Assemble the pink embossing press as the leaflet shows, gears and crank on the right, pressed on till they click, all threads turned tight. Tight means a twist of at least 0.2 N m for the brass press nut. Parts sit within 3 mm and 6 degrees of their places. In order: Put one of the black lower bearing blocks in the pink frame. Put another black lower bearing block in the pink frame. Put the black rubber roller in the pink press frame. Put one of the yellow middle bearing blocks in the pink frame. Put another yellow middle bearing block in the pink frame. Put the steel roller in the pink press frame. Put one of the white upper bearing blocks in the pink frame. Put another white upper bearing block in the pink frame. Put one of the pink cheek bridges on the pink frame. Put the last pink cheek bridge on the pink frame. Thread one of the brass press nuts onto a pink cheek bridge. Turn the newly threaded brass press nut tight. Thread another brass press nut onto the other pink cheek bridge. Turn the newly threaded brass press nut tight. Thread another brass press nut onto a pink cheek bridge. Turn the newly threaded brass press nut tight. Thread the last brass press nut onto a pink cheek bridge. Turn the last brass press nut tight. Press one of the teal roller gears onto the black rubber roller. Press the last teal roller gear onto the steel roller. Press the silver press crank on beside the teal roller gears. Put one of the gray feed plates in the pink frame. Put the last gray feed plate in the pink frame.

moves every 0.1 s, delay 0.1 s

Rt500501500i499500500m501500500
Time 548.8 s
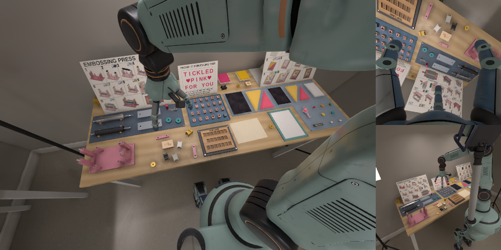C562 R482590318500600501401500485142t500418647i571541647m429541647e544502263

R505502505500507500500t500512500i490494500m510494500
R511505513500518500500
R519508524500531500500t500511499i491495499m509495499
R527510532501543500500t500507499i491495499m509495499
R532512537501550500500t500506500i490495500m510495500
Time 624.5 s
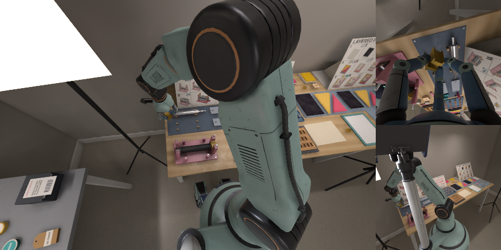C562 R477636340511599509564486576019t500474648i510508647m489508647e521518287

R517479455495526503500
R517479454495526502500
R516480454495526501500
R516480453495527501500
R516483456495525501500
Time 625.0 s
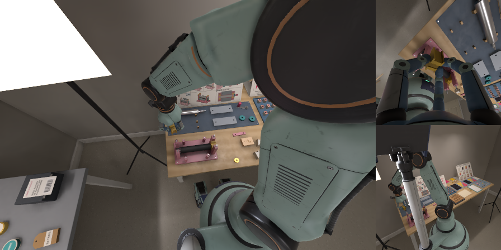C562 R487626315507600498592494538019t500474648i510508647m489508647e534507272

R512498467495518500500
R507514481496511499500
R502521493
R500518498499502500500
R500512500
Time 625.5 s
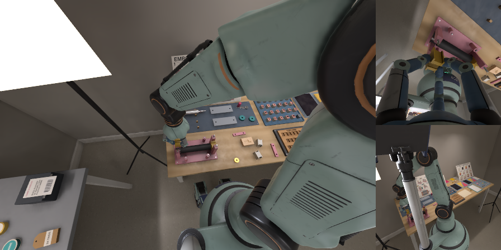C562 R492629302506599491599495516019t500474648i510508647m489508647e536506271

R501507500
R500504500
hold
hold
hold
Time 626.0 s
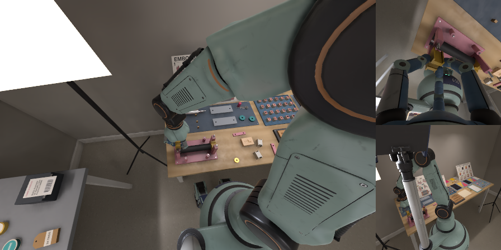C562 R492632302506599491599496515019t500474648i510508647m489508647e534507272

R500502500501500502500
R500504500501500503500
R500505500
R500505500
hold
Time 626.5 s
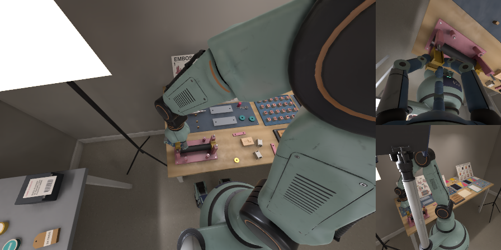C562 R491634302503600491599498515019t500474648i510508647m489508647e534507272

R500502499
R499501498
R497501498499500498500
R496501499497500493500
R495501501495499490500
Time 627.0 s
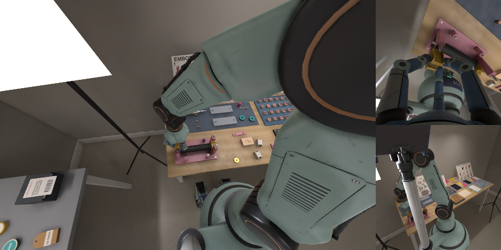C562 R490635302508599490599494515019t500474648i510508647m490508647e531508274

R497501502495499491500
R500501502497499494500
R500502501499499497500
R499503501499499499500
hold
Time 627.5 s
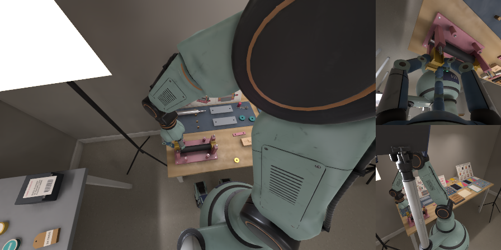C562 R490636302518597485597485518019t500474648i510508647m490508647e526511278

hold
hold
R500509500
R500520500499500500500
R500527500498501500500
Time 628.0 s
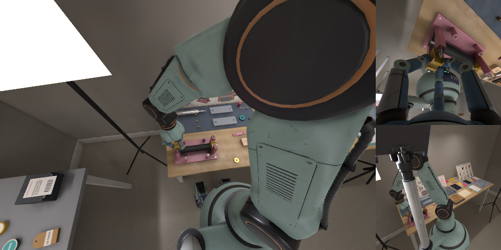C562 R490640302518597484597485518019t500474648i510508647m490508647e523513280

R500528500498501501500
R501522500
R501514500
R501507499
hold
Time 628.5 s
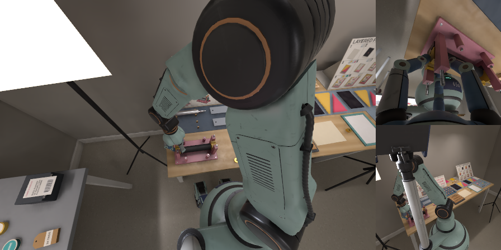C562 R490650302517597482598486517019t500474648i510508647m490508647e519518285

hold
Rt500499499i502501500m498501500
Rt500494498i504502500m496502500
Ri505503500m495503500
Rt500495498m495502500
Rt500490500i501500500m499500500
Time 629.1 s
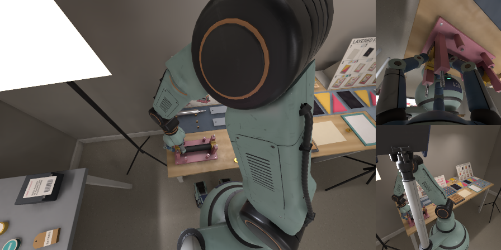C562 R490650302517597482598486517029t500468646i514511647m486511646e519518285

Rt500490500i499498500m501498500
Rt500494501
Ri499498500m501498500
Rt500501500
hold
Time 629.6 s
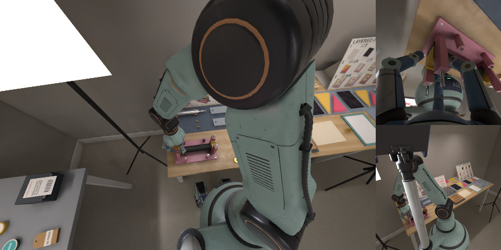C562 R490650302517597482598486517032t500460647i513509647m486509647e519518285

hold
R502497501
R504492501
R503479500
R501467500
R499458500
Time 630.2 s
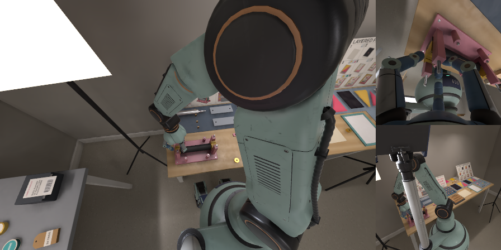C562 R491642302517597482598486517032t500460647i513508647m486508647e524513281

R499455500
R500464500
R500476500
R500487501
hold
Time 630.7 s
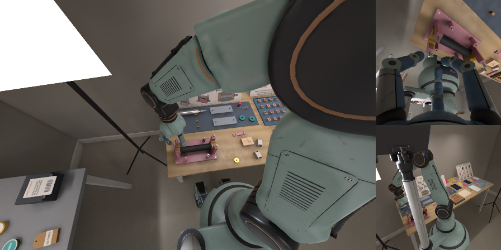C562 R491625302517597482598486517032t500460647i513508647m486508647e532507273

R500500500
hold
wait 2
B497498500
B488492500
B475484500
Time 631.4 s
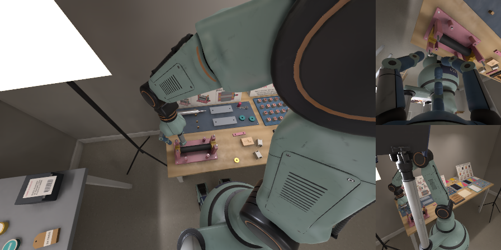C562 R491625302517597482597486517032t500460647i513508647m486508647e533507272

B463476500
B456472501
B453470501
B455471501
B461474500
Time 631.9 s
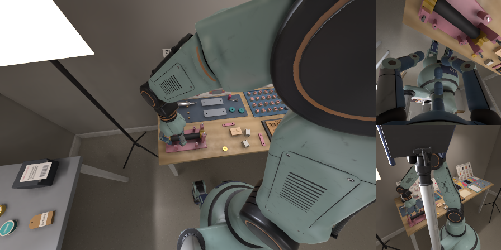C562 R491625302517597482598486517032t500460647i513508647m486508647e534508271

B471481500
B483489500
hold
hold
hold
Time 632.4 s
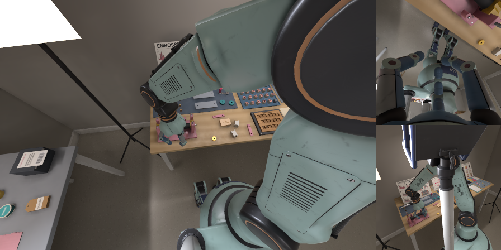C561 R491625302517597482598486517032t500460647i513508647m486508647e532508274

R500500500
hold
hold
hold
R498503510500496501500t500508500i508504500m492504500
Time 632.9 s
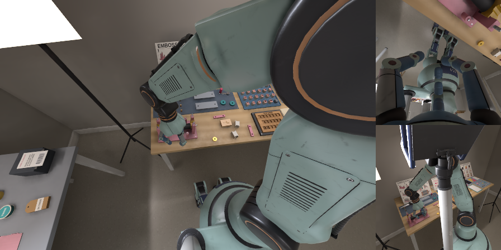C562 R491625302517597482598486517032t500460647i513508647m486508647e532508273

R496507520500490503500t500499500i521512500m479512500
R493511533499484505500t500498500
R491514542499480506500
R491516547500478506500
R491516548500478506500
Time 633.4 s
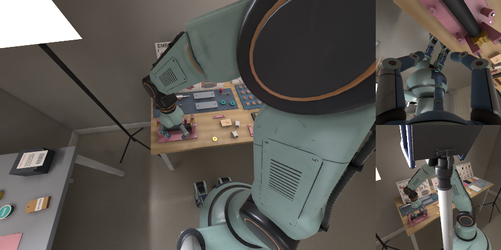C562 R488630318514598485591494542062t500460647i533519647m467519647e526514284

R490516548500477506500
R490516548501477506500
R490516548501477506500
R490516548501477505500
R490516549502476505500
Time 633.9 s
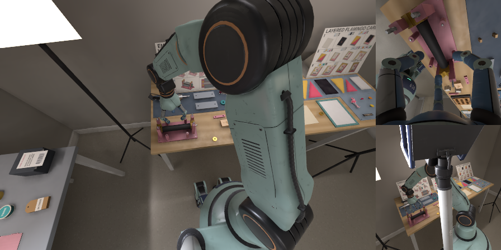C562 R482638344509599489565502576064t500460647i534520647m466520647e519527299

R490516548502476505500
R490516548502477505500
R490516549502477505500
R490516549503476504500
R489517549503476504500
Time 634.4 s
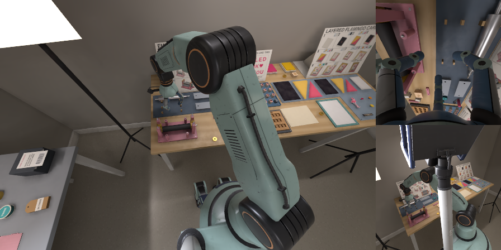C562 R476647371505600494526504596064t500460647i534520647m466520647e515545313

R489516548503477504500
R491515546503478504500
R492513536503482503500
R494509524502488502500
R497504513502494501500
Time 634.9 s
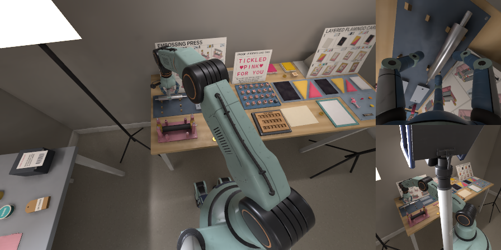C562 R471654393501600499488501599064t500460647i534520647m466520647e512568322

hold
hold
hold
R500508500
R501517500
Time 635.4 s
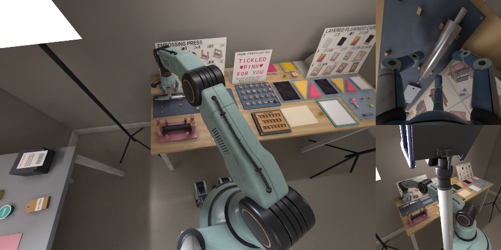C562 R470655395500600500485500599064t500460647i534520647m466520647e512570323

R501520500
R500518500
R500513500
R500508500
R500504500
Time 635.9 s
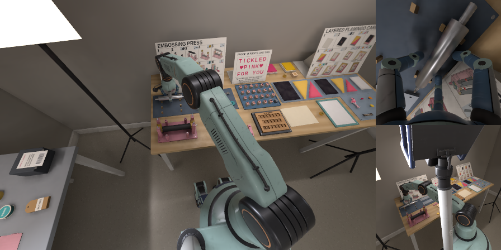C562 R471664395500600500485500599064t500460647i534520647m466520647e511574324

hold
hold
hold
Rt500515500i488493500m512493501
hold
Rt500513500i488492500m512493500
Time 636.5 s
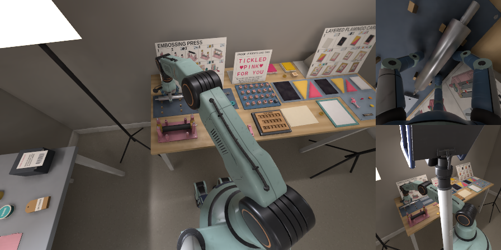C562 R471665395500600500485500599052t500467647i530517647m470518647e511574324

Rt500508499i491495499m509494499
Rt500511498i491494499m508495499
R500500500t500515496i487491497m511492497
Rt500518495i487489496m512490496
Rt500521492i487486494m512488494
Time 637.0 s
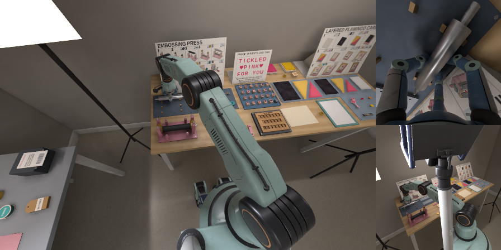C562 R471665395500600500485500599033t500472648i517514648m482513648e511574324

Rt500523491i491484493m510486494
Rt500524488i495482493m507484493
hold
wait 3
R500497500
R500496500
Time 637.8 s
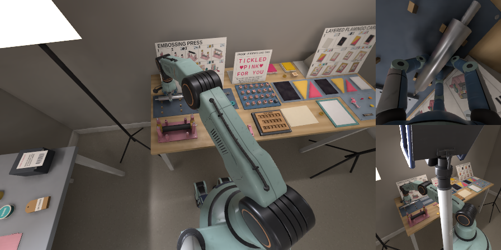C562 R471665395500600500485500599028t500472647i515512647m485512647e511574324

hold
hold
hold
R500489498
R501478494
R504471481
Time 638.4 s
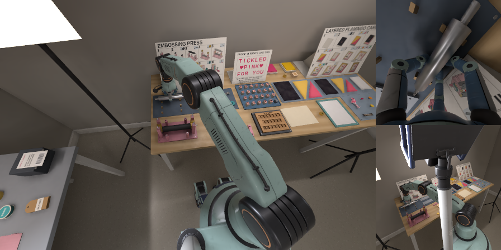C562 R471662395500600500485500599028t500472647i515512647m485512646e512570323

R507468466
R509469457t500505498i505497499m495497500
R510471453t500508498i508496499m492496500
R511473452t500511497i510495499m490494500
R511473453t500515495i510492498m491492499
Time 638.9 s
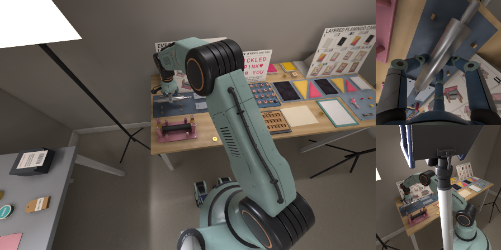C562 R475647375500600501485499599035t500471648i519513647m480513647e517539309

R510473453t500519493i505490498m495489498
R510473452t500522491i500488498m501488498
R510473452
R510474453499499499500
R509479457t500506498i490496500m509496498
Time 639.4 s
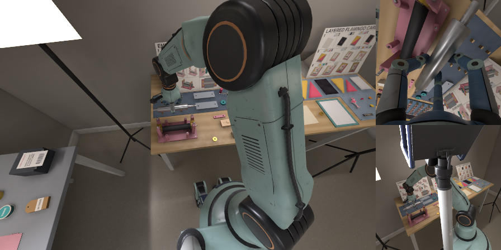C562 R481634349500600501485499599038t500472648i524513647m477513648e525519291

R507487464t500508497i488496500m514494497
R505498479t500511495i487496499m517493495
R502506491t500515493i485491495m516490493
R500508498t500518492i489488493m511487492
R500506500499500500500t500520491i496487494m505484493
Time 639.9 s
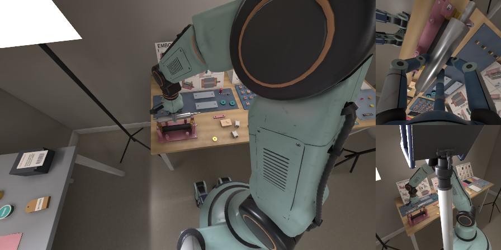C562 R484632336500600501484499599027t500472647i513513648m488514646e528514285

R500502500
Rt500505500i511496499m487495502
Rt500508499i515494499m481493502
Rt500511499i519492499m478494503
Rt500517496i515490499m482492501
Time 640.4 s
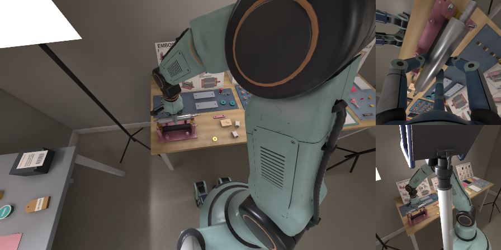C562 R484633336500600500484500599038t500470649i522512646m477512648e527515286

Rt500522492i506489499m493491499
R500499500t500525488i494488500m503489498
R500500500
Rt500504497
Rt500505496i495485497
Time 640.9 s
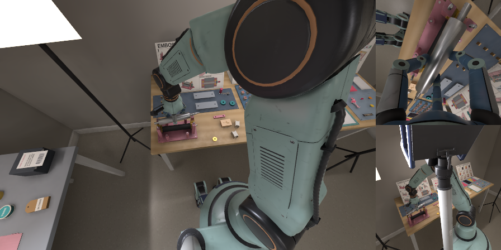C562 R484633336500600500484500599047t500474648i529515650m467514650e527515286

Rt500508496
Rt500516494i497489498m504491498
R501504500500501503500t500523492i499491498m503493498
R503513500499502507500t500527490m503492498
R503519501499503510500
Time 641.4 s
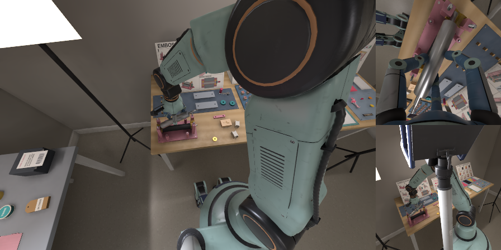C562 R484635336496600500485499599045t500471647i527508649m467511650e528515287

R503519501499503509500
R502516501500502506500t500504500
R502510500500502504500i496487497m506487496
R501506501t500504500i495487497
Rt500511497i495490497m507489497
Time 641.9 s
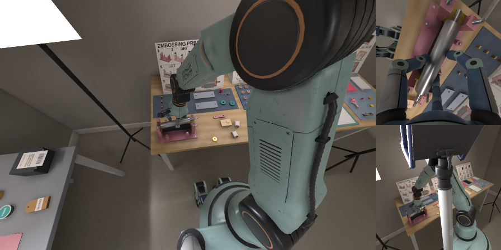C562 R485643337482598499489499599049t500469649i529508649m466511650e529517291

Rt500519493
Rt500519492i500498500m502493499
hold
R500502498t500493502i501500500m500496499
R500502498500500500500t500489505i499500500m499500500
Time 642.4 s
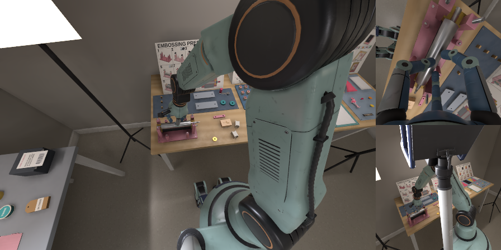C562 R485643337483598499489499599029t500489641i526499647m470508649e529517290

R500500498t500486505i501502500m497502500
R500499498t500488504i503503500m495503500
R500495499t500487501i509510500m493506499
R500491500t500487500i510514500m492509497
R500487500i507514500m498507498
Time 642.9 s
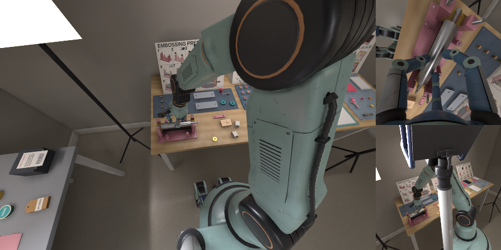C562 R485641337483598499489499599050t500469647i530505647m465513649e530516289

R500485500i502510500m502504499
R500484500i500506500
R500485500m503500499
R500489500i499502499m502500499
R500495500
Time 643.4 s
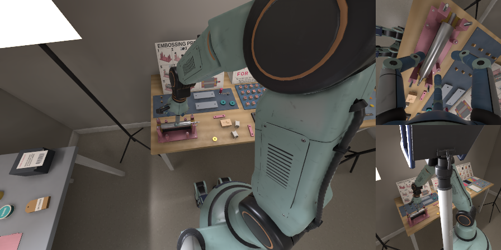C562 R485633337482598500489499599061t500462647i534518647m466518647e533513285

hold
hold
R500491501500501500500t500501500m501500500
R503481501500502500500t500507498i492495498m508496498
R510477501499506500500t500501500i499500500m501500500
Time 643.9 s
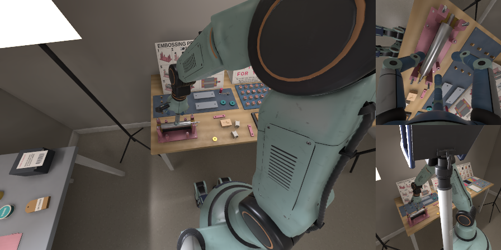C562 R485630337482598500490499599059t500463647i533519646m467518646e534511283

R519481501498511499500t500509498i489494497m511494497
R532492502497518498500t500498501i502501501m498501501
R542505504496524497500
R548513504495527497500
R549516504496529497500
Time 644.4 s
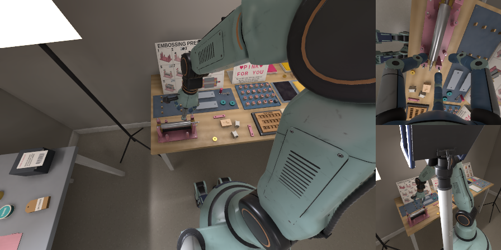C562 R501626338485599499521504598052t500465646i529517646m471517646e541508280

R550517504497530496500
R551518504497530496500
R550517504497529496500
R550517504497529496500
R550518504497529496500
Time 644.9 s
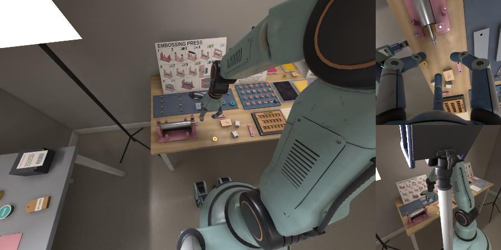C562 R529635341490599500570507571055t500464647i530518646m469517646e547510284

R550518504498529496500
R551518504499530496500
R550517504499530496500
R550517504499529496500
R550518504499529496500
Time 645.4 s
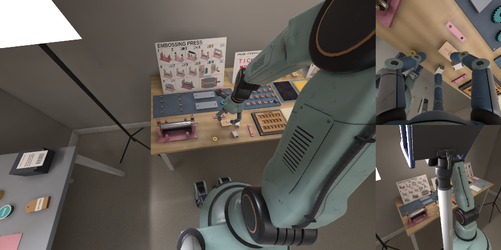C562 R556644344495600500597505523055t500464647i530518646m469517646e555514292

R546520504500527496500
R540522503500523497500
R525522503500515498500
R511520502500506498500
R503513500
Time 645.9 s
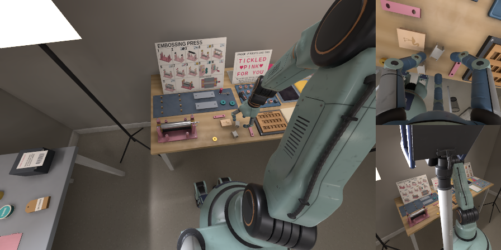C562 R576656346499600500599501483055t500464647i530518646m469517646e563521301

hold
hold
hold
Ri494497502m506497502
hold
